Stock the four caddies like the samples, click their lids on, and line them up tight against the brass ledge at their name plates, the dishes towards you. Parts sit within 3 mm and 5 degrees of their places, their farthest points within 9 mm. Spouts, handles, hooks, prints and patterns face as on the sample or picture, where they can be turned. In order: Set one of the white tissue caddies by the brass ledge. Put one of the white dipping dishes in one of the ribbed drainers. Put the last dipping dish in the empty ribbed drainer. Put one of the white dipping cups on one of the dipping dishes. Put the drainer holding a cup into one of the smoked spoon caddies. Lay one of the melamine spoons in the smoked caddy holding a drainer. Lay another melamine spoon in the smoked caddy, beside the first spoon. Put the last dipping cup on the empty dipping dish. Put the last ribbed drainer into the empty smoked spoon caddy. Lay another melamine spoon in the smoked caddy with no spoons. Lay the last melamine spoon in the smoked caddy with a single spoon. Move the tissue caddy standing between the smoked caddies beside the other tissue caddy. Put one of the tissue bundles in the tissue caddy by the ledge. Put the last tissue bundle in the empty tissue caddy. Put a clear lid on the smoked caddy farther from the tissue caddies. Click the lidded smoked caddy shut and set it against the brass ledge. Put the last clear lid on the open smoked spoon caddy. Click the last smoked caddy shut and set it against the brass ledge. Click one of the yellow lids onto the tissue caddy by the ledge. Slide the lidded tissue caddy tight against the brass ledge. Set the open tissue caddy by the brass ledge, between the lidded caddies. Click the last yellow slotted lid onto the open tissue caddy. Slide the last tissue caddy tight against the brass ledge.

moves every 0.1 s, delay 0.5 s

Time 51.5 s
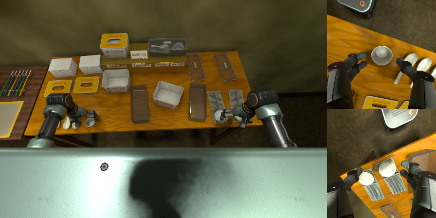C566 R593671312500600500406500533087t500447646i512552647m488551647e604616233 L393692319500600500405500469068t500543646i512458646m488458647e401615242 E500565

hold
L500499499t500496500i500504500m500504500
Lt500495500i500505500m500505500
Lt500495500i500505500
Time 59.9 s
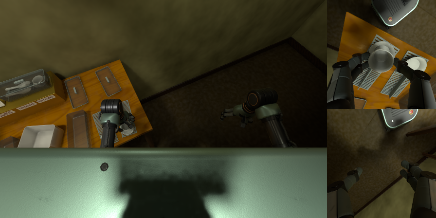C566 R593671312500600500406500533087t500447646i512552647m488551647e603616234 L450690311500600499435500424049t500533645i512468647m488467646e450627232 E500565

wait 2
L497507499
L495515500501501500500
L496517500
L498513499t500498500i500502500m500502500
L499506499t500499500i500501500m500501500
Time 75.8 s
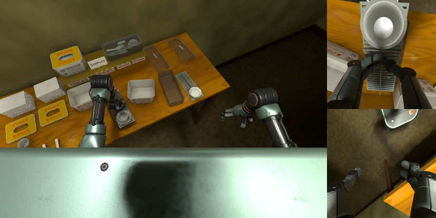C566 R593671312500600500406500533087t500447646i512552647m488551647e604616233 L439681335500600500414500450000t500507645i512493646m488493646e439625255 E500565

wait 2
L492501503
L485504506499500499500
L483509507
L486514505
L492521502
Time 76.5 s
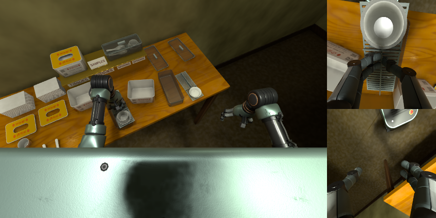C566 R593671312500600500406500533087t500447646i512552647m488551647e603616233 L439681335500600500414500450000t500507645i512493646m488493646e439625255 E500565

L497527499
L500528498
L500524499t500485493i500512494m500513494
L500517500t500495498i500504498m500504498
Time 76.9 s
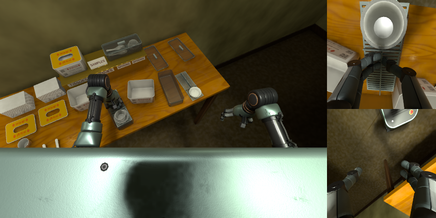C566 R593671312500600500406500533087t500447646i512552647m488551647e603616233 L434683337500600499414500450000t500507645i512493646m488493646e435624258 E500565

L500511499t500501500i500499500m500499500
L500504499t500502500i500498500m500498500
Lt500502500i500498500m500498500
hold
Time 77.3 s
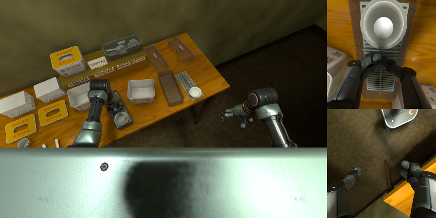C566 R593671312500600500406500533087t500447646i512552647m488551647e603616233 L432694338501600499414500450000t500507645i512493646m488493646e434624260 E500565

hold
hold
Lt500501500m500499500
hold
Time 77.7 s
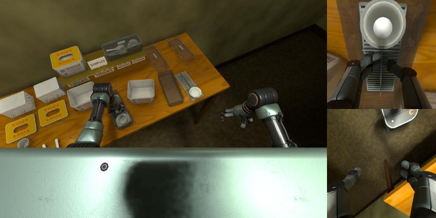C566 R593671312500600500406500533087t500447646i512552647m488551647e603616233 L432700338500600499414500450001t500509646i512491647m488491647e435624261 E500565

hold
L499492499t500501500
L499484499
L500474499
L499467498
L495468496
L489474492
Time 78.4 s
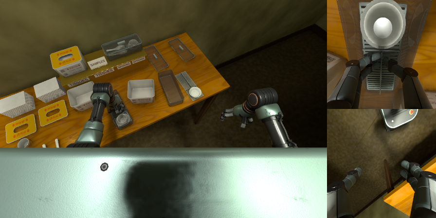C566 R593671312500600500406500533087t500447646i512552647m488551647e603616233 L432700338500600499414500450005t500511646i512490647m488490647e435624261 E500565

L479481486
L470486482
L473493484
L482498489
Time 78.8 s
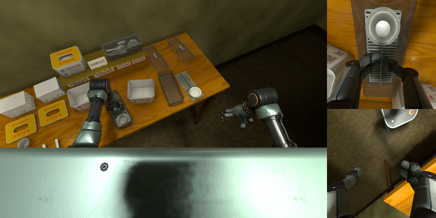C566 R593671312500600500406500533087t500447646i512552647m488551647e603616233 L432690338500600500414500450005t500512646i512490647m488490647e434624259 E500565

L492500494
L498500498
hold
hold
